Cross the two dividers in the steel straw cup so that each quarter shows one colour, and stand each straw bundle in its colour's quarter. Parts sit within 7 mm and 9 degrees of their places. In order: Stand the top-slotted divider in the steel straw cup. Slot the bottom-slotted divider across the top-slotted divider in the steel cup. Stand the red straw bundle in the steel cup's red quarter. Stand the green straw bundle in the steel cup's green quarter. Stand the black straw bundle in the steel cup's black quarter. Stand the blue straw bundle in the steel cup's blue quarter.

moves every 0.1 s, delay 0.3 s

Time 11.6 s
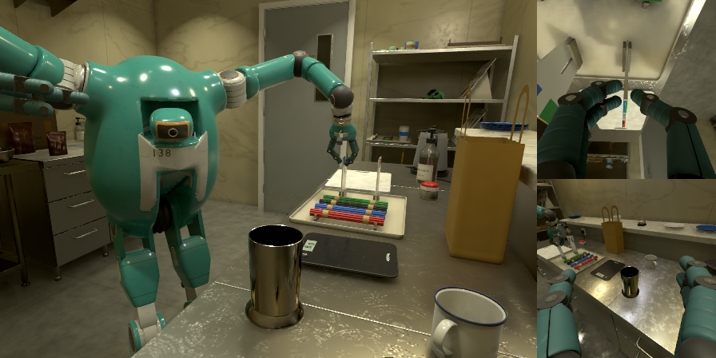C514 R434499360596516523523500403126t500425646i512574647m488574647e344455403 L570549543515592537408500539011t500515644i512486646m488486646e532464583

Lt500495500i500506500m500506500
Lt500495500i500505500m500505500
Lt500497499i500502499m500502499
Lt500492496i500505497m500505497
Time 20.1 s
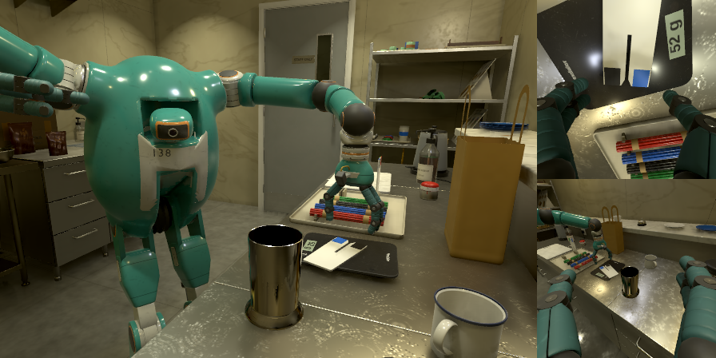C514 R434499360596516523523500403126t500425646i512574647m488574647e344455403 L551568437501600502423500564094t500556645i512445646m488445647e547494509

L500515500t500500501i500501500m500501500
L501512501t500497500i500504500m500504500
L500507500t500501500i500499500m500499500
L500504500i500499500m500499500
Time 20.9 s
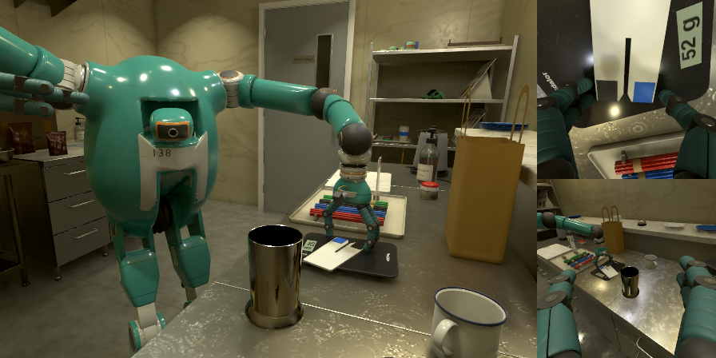C514 R434499360596516523523500403126t500425646i512574647m488574647e344455403 L550579436501600503424499565085t500552645i512449646m488449647e545500507

L500500500
L500501500t500491500i500509500m500509500
Lt500488500i500512500m500512500
Lt500489500i500512500m500512500
Lt500499500i500512500m500512500
Lt500504500i500502500m500502500
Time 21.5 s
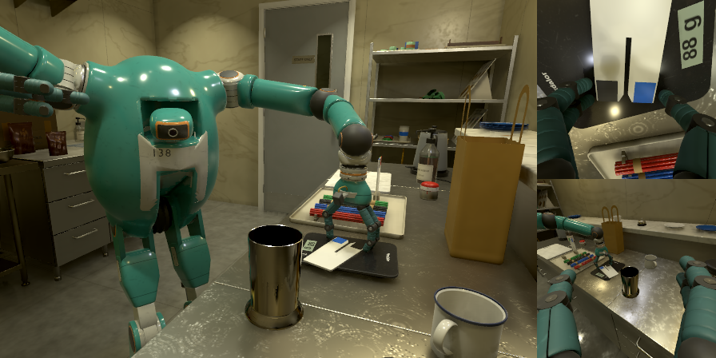C514 R434499360596516523523500403126t500425646i512574647m488574647e344455403 L551579436501600503424499565079t500548646i512452646m488453647e545501507

Lt500499500i500502500m500502500
Lt500498500
Lt500494500i500505500m500505500
hold
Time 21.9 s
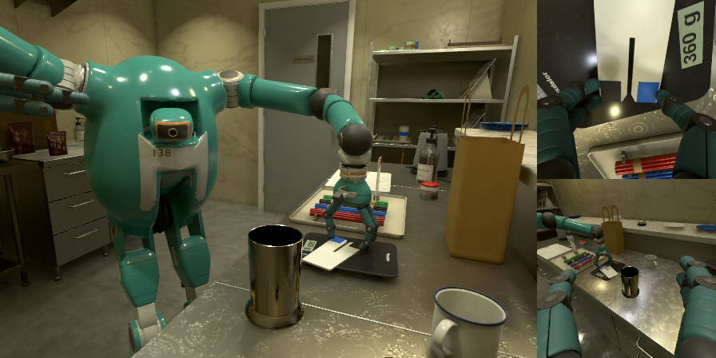C514 R434499360596516523523500403126t500425646i512574647m488574647e344455403 L551579436501600503424499565070t500547646i512459647m488460647e545501507

Lt500494500i500506500
Lm500506500
L500500500t500495499i500506499m500506499
Lt500494499i500507499m500507499
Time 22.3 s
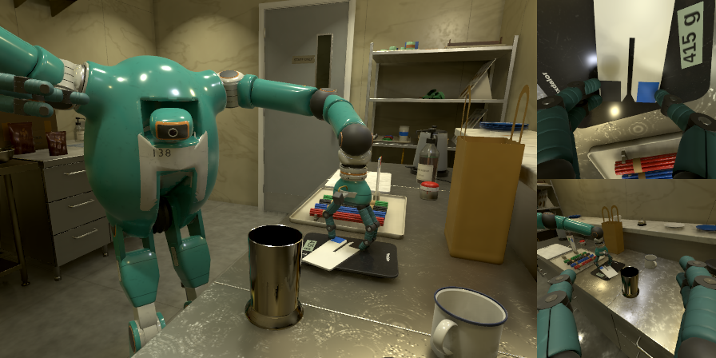C514 R434499360596516523523500403126t500425646i512574647m488574647e344455403 L551579436501600503424499565067t500544646i512460647m488461647e545501507

L499500500t500493499i500507499m500507499
Lt500492500i500507500
Lt500492500m500506500
Lt500491499i500507499m500507499
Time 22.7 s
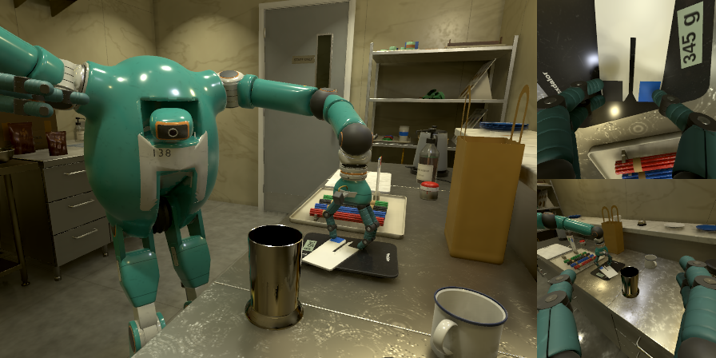C514 R434499360596516523523500403126t500425646i512574647m488574647e344455403 L550578436501600503424499565059t500541645i512464646m488465646e545500507

Lt500490499i500508499
Lt500489499m500508499
Lt500488499i500509499m500509499
L501500501t500487498
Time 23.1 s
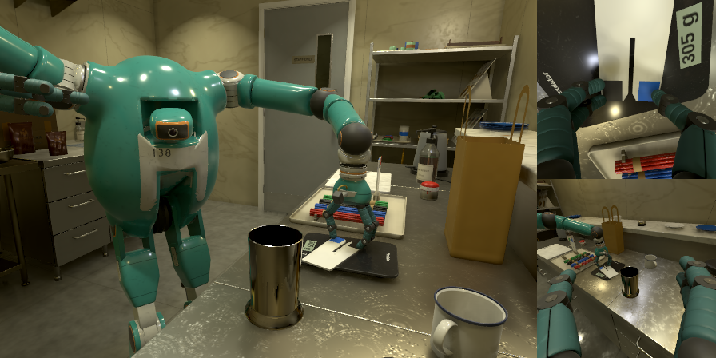C514 R434499360596516523523500403126t500425646i512574647m488574647e344455403 L550578436501600503424499565058t500541645i512465646m488466646e545500507

L501499501501500500500
L504497502502500498500
L507495502504501497500
L513491502505504496500
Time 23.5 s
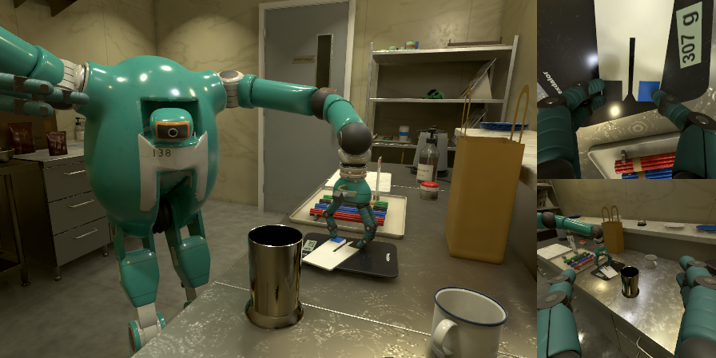C514 R434499360596516523523500403126t500425646i512574647m488574647e344455403 L551578436501600503424499565058t500541646i512465646m488466647e545500507

L518489501507508494500
L522487498509511492500
L522485495510513490500
L520483493510514488500
